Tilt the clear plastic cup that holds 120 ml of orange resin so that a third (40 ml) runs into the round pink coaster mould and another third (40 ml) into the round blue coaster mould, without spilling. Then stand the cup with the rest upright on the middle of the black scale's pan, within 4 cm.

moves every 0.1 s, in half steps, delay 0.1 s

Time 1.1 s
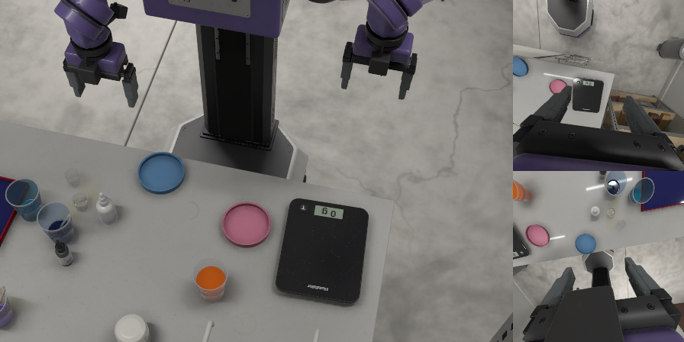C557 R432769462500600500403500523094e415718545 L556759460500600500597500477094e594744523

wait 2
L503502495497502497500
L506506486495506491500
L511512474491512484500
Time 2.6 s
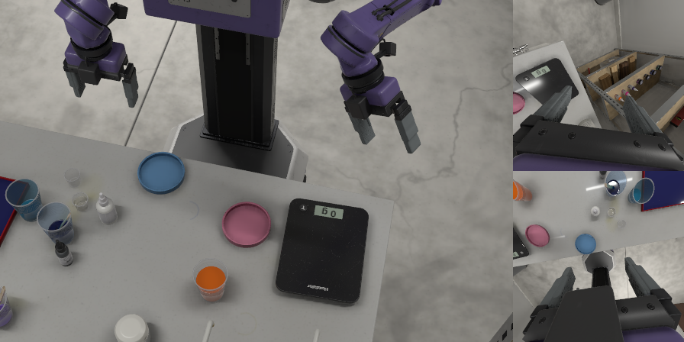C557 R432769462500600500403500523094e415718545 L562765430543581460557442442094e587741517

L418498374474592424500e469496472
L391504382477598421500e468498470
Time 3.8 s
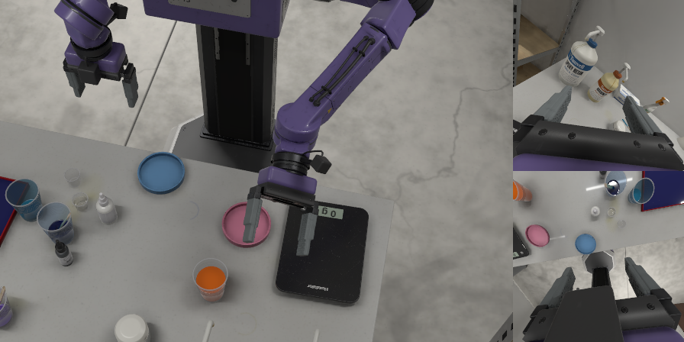C557 R432769462500600500403500523094e415718545 L507783388474533409408462513094e570742502

L453572516497572461500
L461570524498570465500
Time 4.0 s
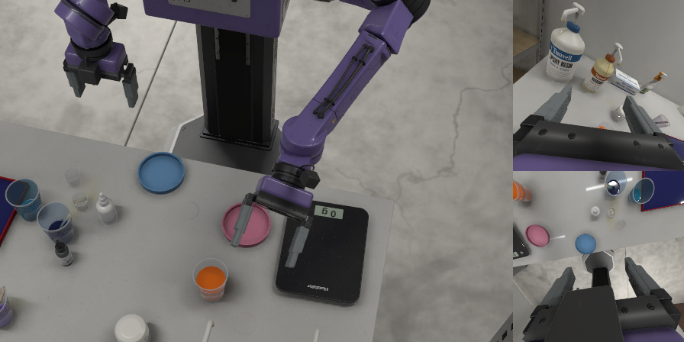C557 R432769462500600500403500523094e415718545 L503788388463536414409470527094e569742501

L470568532499566467500
L477564536498562471500
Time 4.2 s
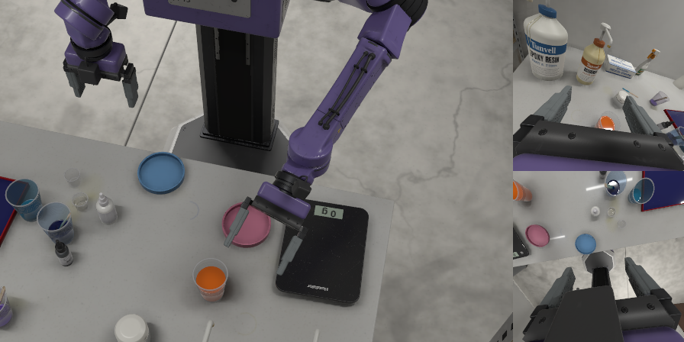C557 R432769462500600500403500523094e415718545 L499795390447541425415482550094e567743499

L484560540499558473500
L491556542500552477500e484506488
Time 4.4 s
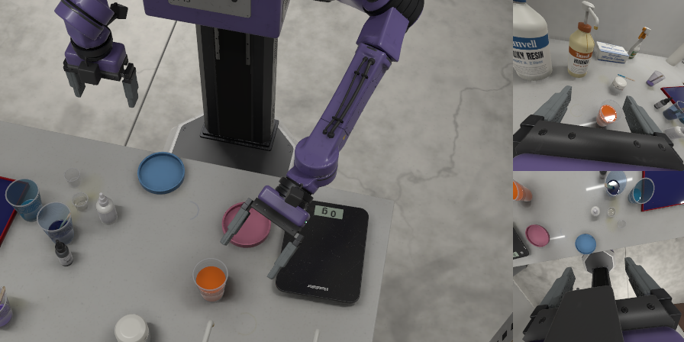C557 R432769462500600500403500523094e415718545 L497799392441544433422488561094e566743498

L497548540500546479500
L500542537501540483500
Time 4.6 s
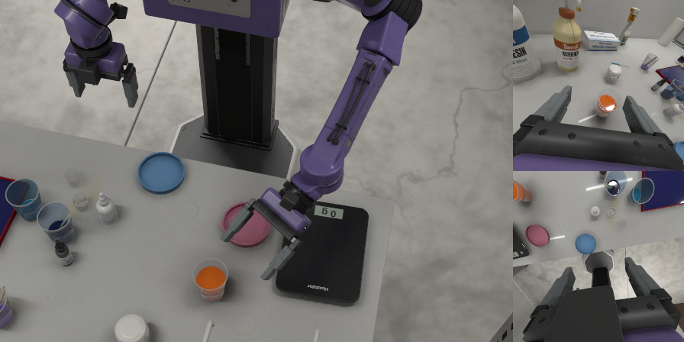C557 R432769462500600500403500523094e415718545 L496804396434549443432493573094e565745497

L504534534500536485500
L504528528501530487500e488504493
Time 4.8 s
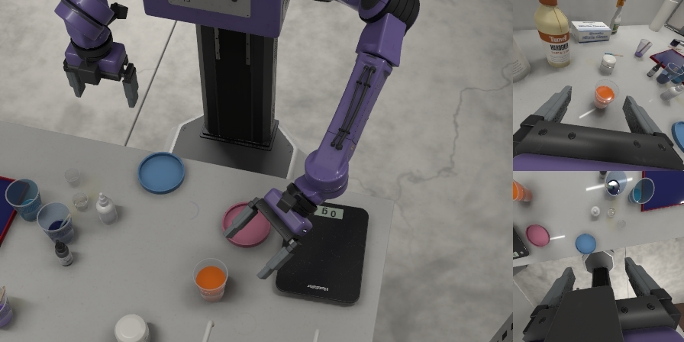C557 R432769462500600500403500523094e415718545 L496809400429553453443497582094e564745496

L505520524502522491500e488500495
L503514516500516494500
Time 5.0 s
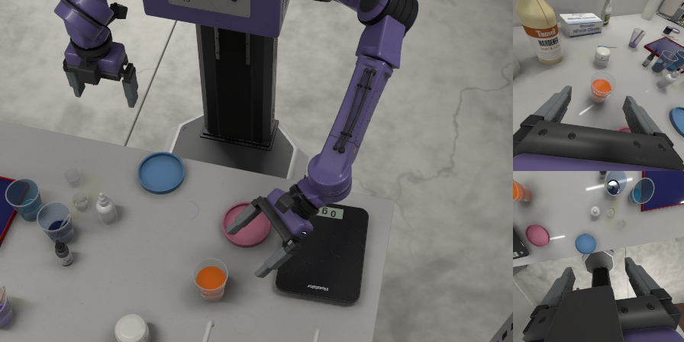C557 R432769462500600500403500523094e415718545 L496811402428555458449499586094e564745496

L501506510
hold
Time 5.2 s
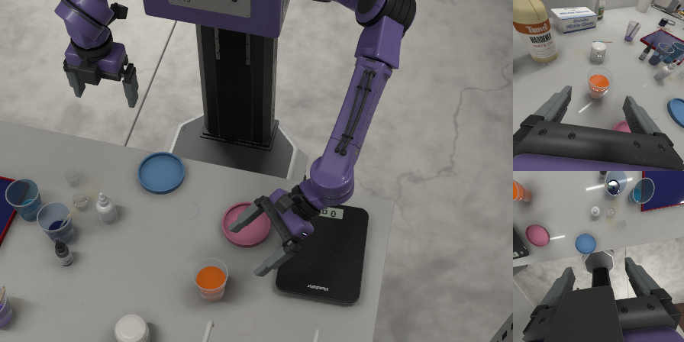C557 R432769462500600500403500523094e415718544 L497812404427557463454500589094e562745496

hold
hold
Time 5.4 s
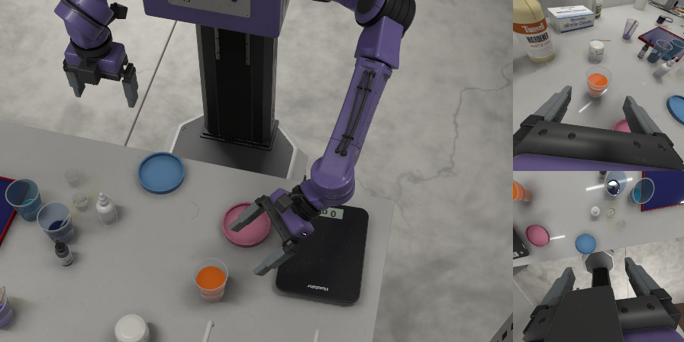C557 R432769462500600500403500523094e415718544 L497812404427557463455500589094e563745496

L495514497500500500479
L488528493
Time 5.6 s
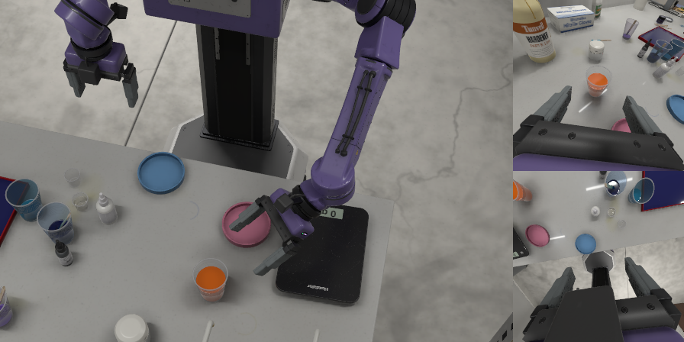C557 R432769462500600500403500523094e415718544 L497813404427557463455500589074e562745496

L476552488
L465566481
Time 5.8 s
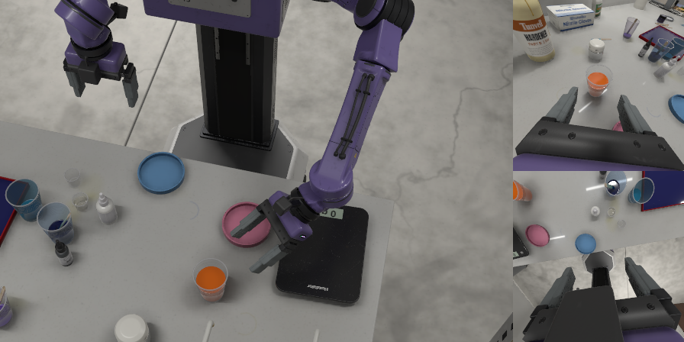C557 R432768462500600500403500523094e415718545 L495816403427557463455500589073e561748494

L458572477
L454568476
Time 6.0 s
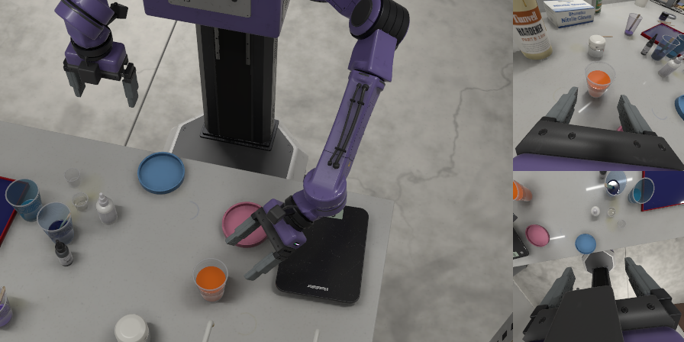C557 R432768462500600500403500523094e415718545 L493821402427557464456500590073e560750493

L452558477
L452548477
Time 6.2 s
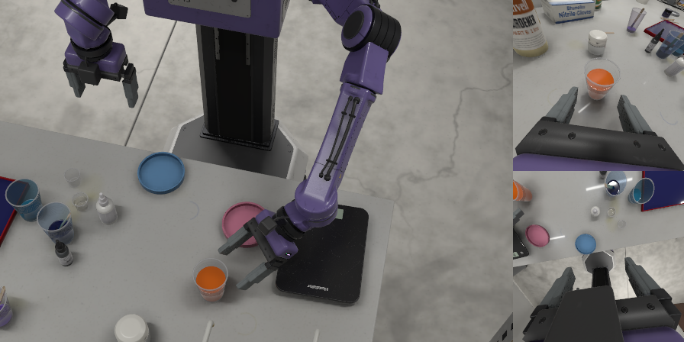C557 R432769462500600500403500523094e415718545 L489827399427557464456500590073e557755490

L454540476
L457532479
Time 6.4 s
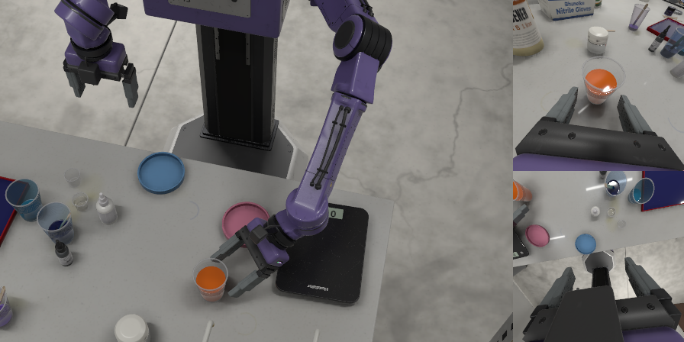C557 R432769462500600500403500523094e415718545 L484831397426557464456500590073e551761486

L466524483
L476514488
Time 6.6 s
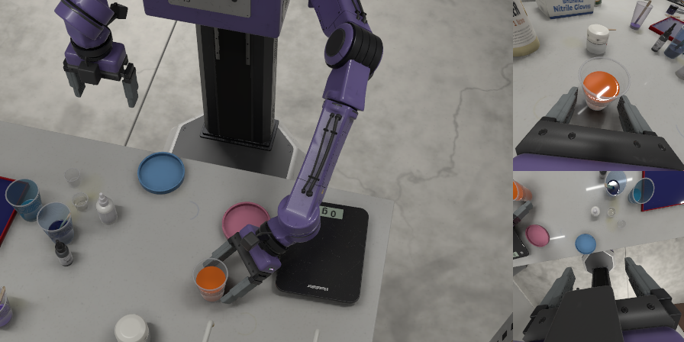C557 R432769462500600500403500523094e415718545 L481834395427557464456500590073e548764485

hold
hold
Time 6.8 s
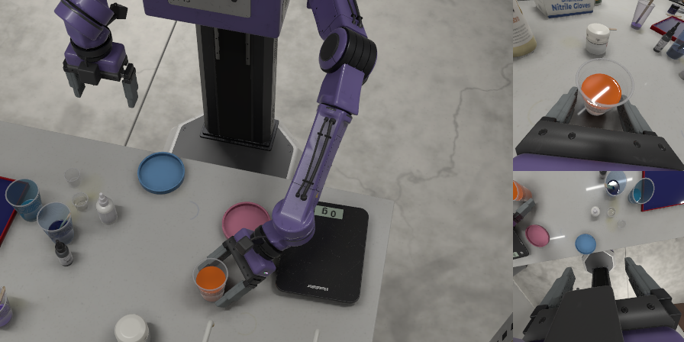C557 R432769462500600500403500523094e415718545 L479835395427557464456500590073e547765485

hold
L500500500500500500497
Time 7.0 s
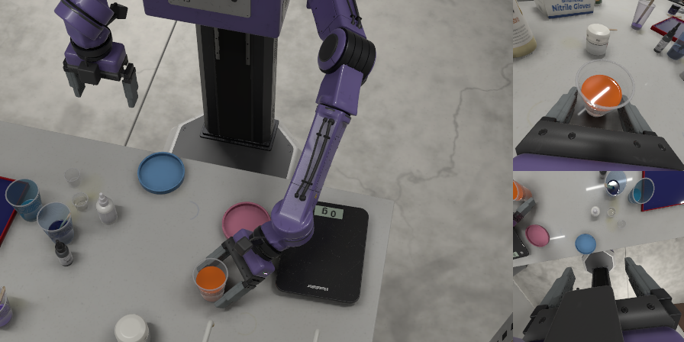C557 R432769462500600500403500523094e415718545 L479835394427557463455500589073e546765485

L500500500
L500500500500500500497
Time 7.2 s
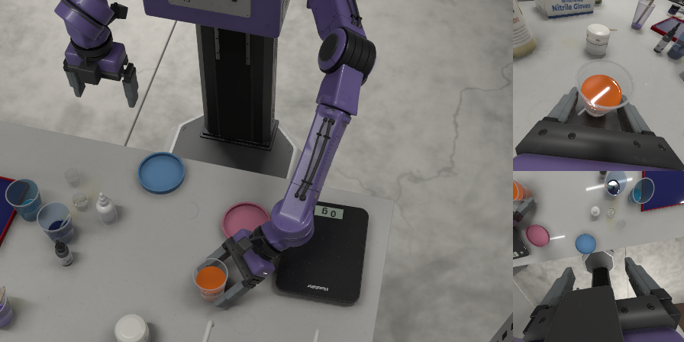C557 R432769462500600500403500523094e415718544 L479835394427557463455500589070e546765485

hold
L500500500500500500497
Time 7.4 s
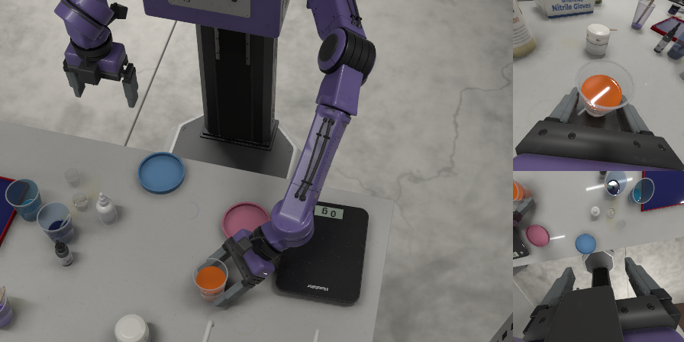C557 R432769462500600500403500523094e415718544 L479835394427557463455500589067e546765485

hold
L500500500500500500497
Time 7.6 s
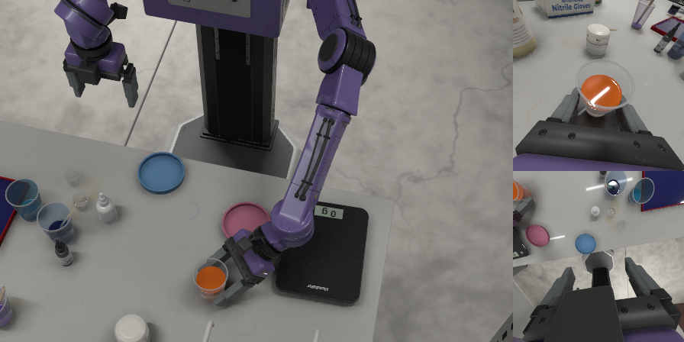C557 R432769462500600500403500523094e415718544 L479835394427557463455500589064e546765485

hold
L499500502500500500497
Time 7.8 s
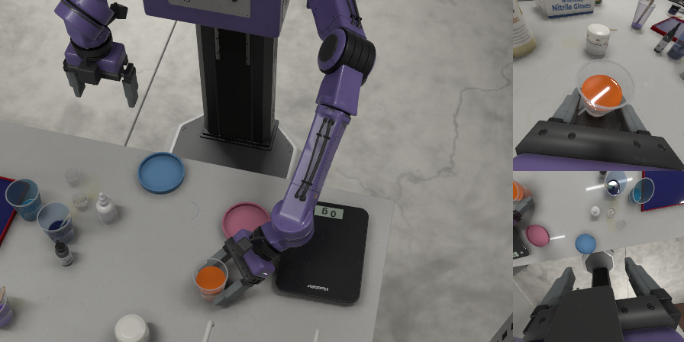C557 R432769462500600500403500523094e415718544 L479835394427557463455500589061e546765485

hold
L500498500500500500497
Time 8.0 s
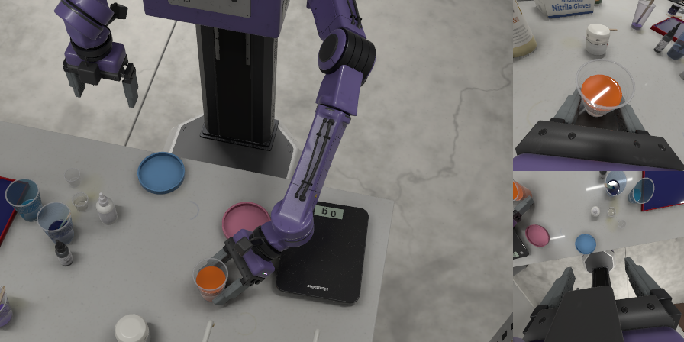C557 R432769462500600500403500523094e415718544 L479835395427557463455500589058e546765485

hold
L500500500500500500497
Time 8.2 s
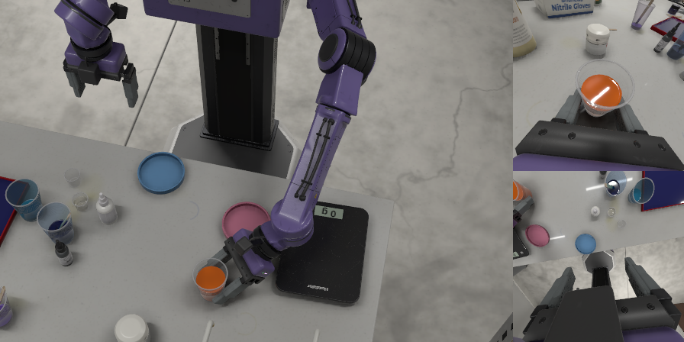C557 R432769462500600500403500523094e415718544 L479835394427557463455500589056e546765485

hold
hold
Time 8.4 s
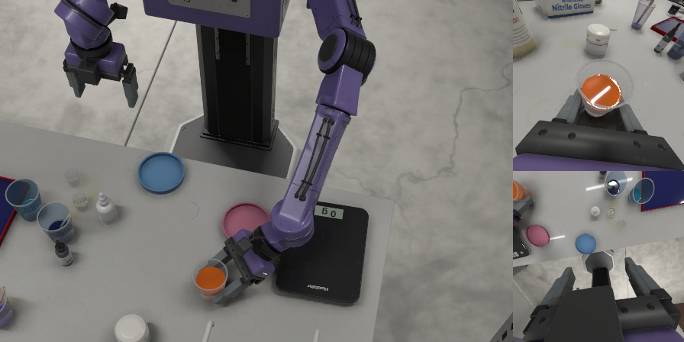C557 R432769462500600500403500523094e415718544 L479835394427557463455500589054e546765485

hold
L500494500500500500497
L501486502
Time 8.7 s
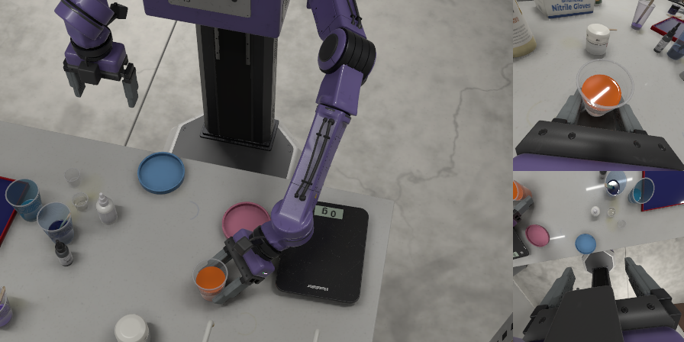C557 R432769462500600500403500523094e415718544 L479835395426557463455500589054e546765485

L503466512
L510450526502500499500
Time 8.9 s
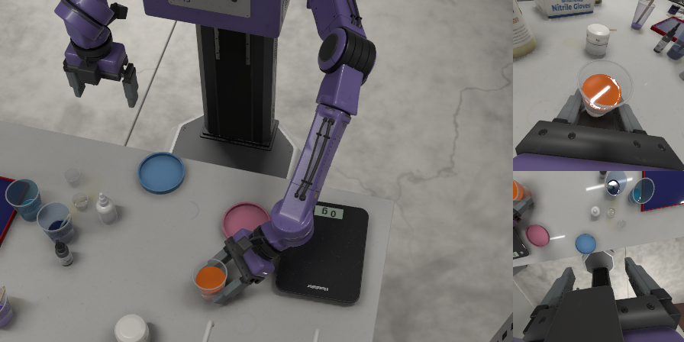C557 R432769462500600500403500523094e415718544 L479834395427557463455500589053e546765485

L518442555504500501500
L528448582511500501500
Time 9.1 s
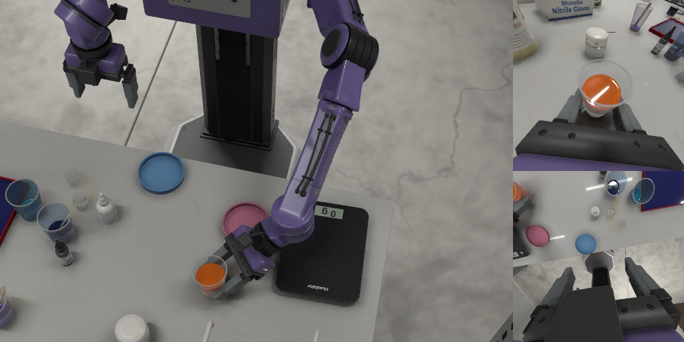C557 R432769462500600500403500523094e415718544 L480830397427557463455500589053e549758487

L534464603517500501500
L537478614521500502500
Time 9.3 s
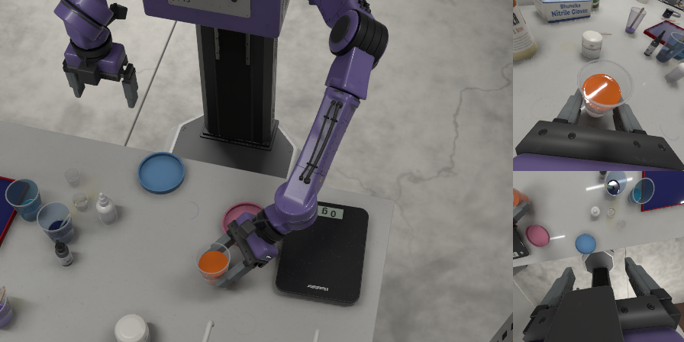C557 R432769462500600500403500523094e415718544 L482825404427558465455497589053e555751491

L536492619526502503500
L537502621528502502500
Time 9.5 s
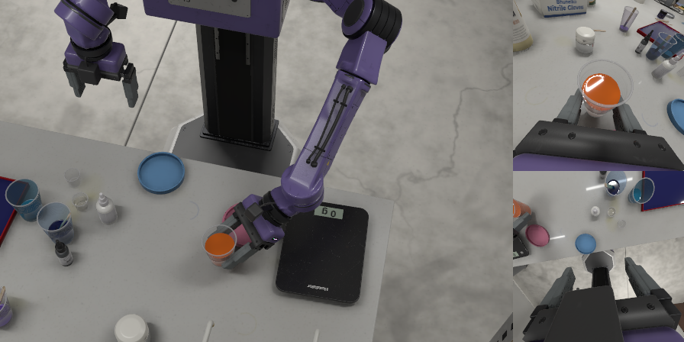C557 R432769462500600500403500523094e415718544 L484824411426559467455493589053e558748493

L536508619528502504500
L536512617528502502500
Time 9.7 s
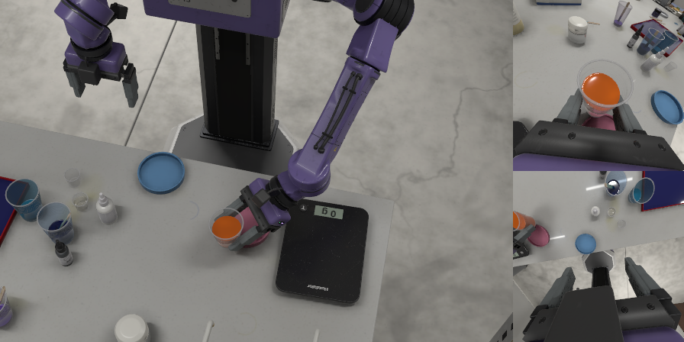C557 R432769462500600500403500523094e415718544 L488824423426561473455484588053e565742499

L532512605526500503500
L527512592523500502500
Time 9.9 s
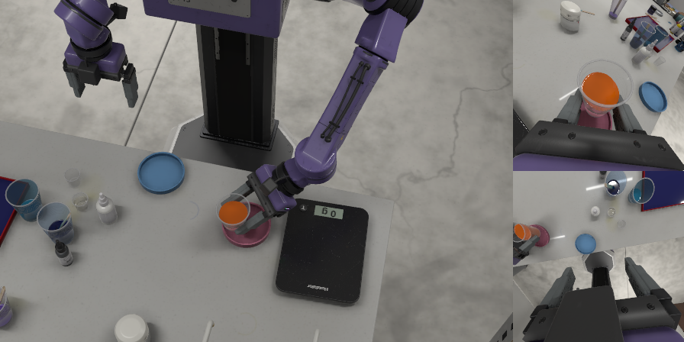C557 R432769462500600500403500523094e415718544 L490825430425562477455479587053e567741501

L519510567517500501500
L513508546513502501500
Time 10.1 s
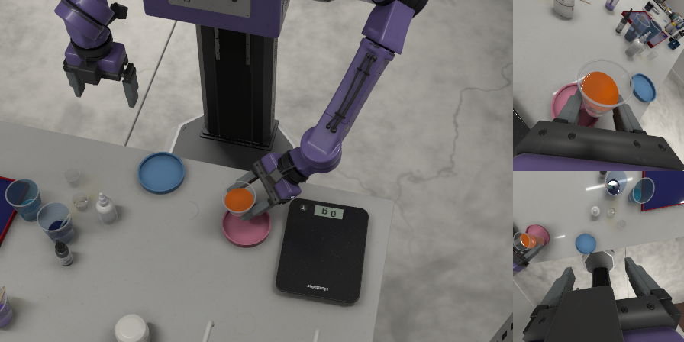C557 R432768462500600500403500523094e415718544 L493826439425563481455473585053e570738504

L507506525
hold
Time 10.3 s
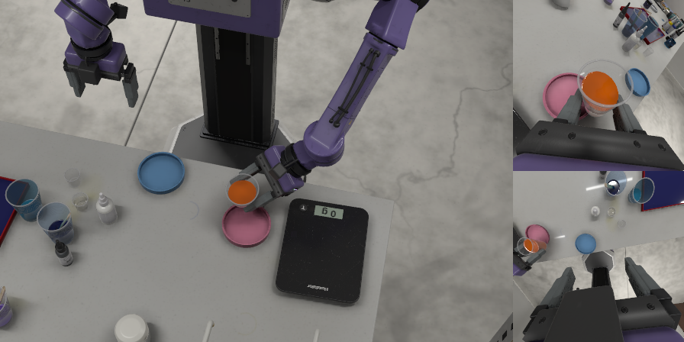C557 R432769462500600500403500523094e415718544 L494826443425563483455469584053e572738506

hold
hold
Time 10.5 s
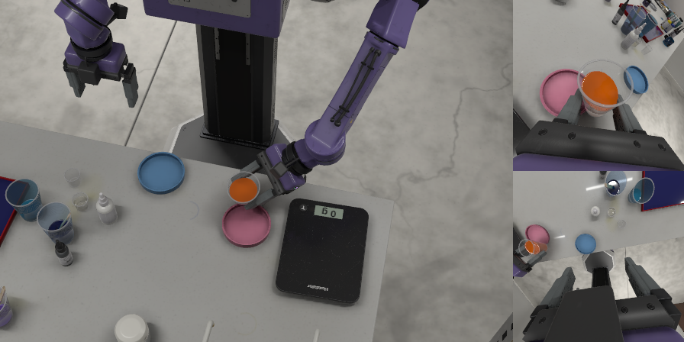C557 R432769462500600500403500523094e415718544 L494827444424564485456468584053e572737506

L499498504507500502500
L500496506516498504500
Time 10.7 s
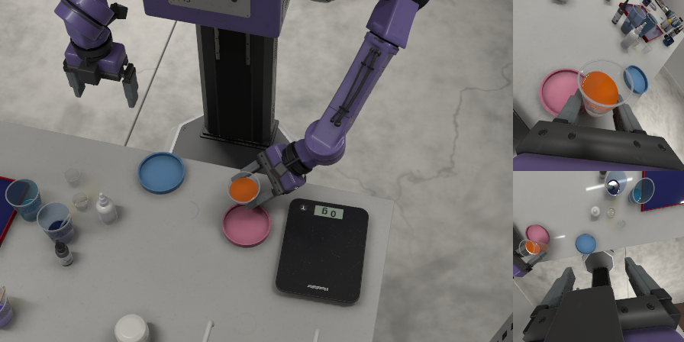C557 R432769462500600500403500523094e415718544 L494827445424564485456468584053e572737506

L499494511527498507500
L498492513534498509500
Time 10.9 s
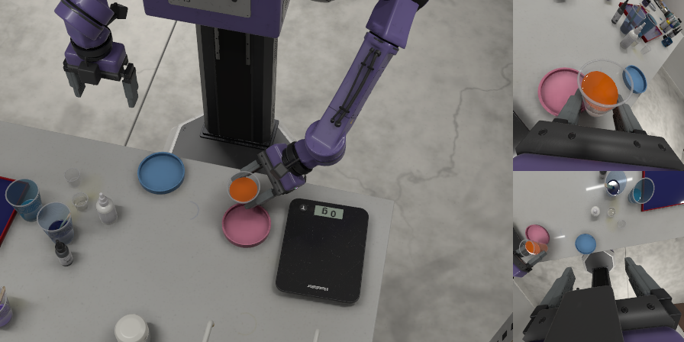C557 R432769462500600500403500523094e415718545 L494827445424563488456463582053e571737506

L498490513540498509500
L498488513542498509500
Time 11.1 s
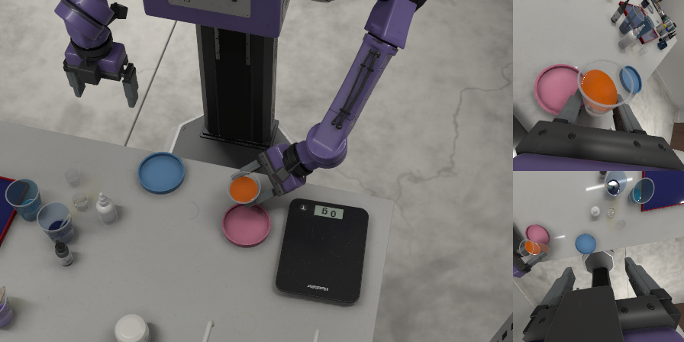C557 R432769462500600500403500523094e415718545 L494826446422563492457456579053e570737505

L498490513542498507500
L497490511543500504500
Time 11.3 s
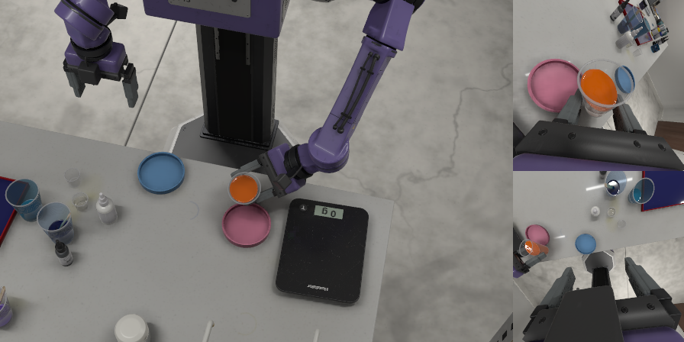C557 R432769462500600500403500523094e415718545 L494825447420561501458444571053e568738503

L499492511543500504500
L498492509543500504500
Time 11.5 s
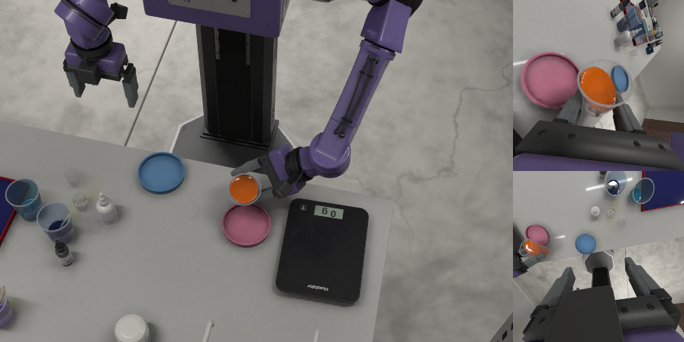C557 R432769462500600500403500523094e415718545 L494824448420559508458435563053e566738502

L500494506539500505500
L499494504535500505500
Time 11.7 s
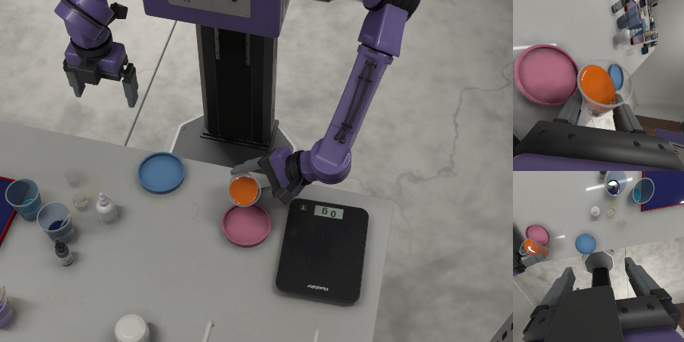C557 R432769462500600500403500523094e415718545 L494824449419556515459427554053e564740500

L501496502528500504500
L501496502521500502500
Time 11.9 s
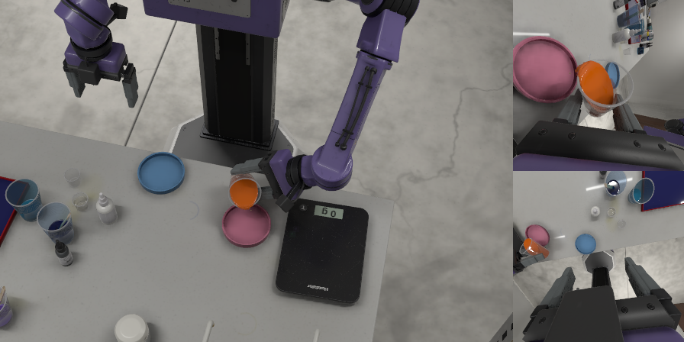C557 R432769462500600500403500523094e415718545 L494824449418553521460421547053e564742498

hold
hold
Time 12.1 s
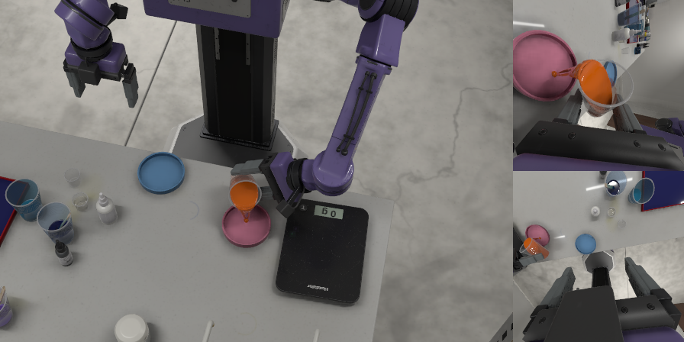C557 R432769462500600500403500523094e415718545 L494823449418552523461419543053e564743498

hold
hold
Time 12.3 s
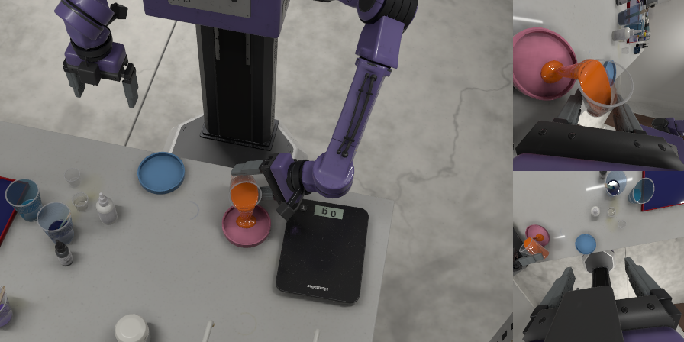C557 R432769462500600500403500523094e415718545 L494823449418551525461418541053e563743497

hold
hold
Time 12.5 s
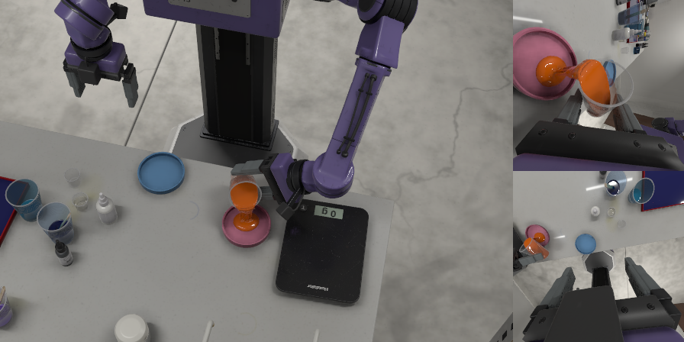C557 R432769462500600500403500523094e415718545 L494823449418551524461418541053e563743497

hold
hold
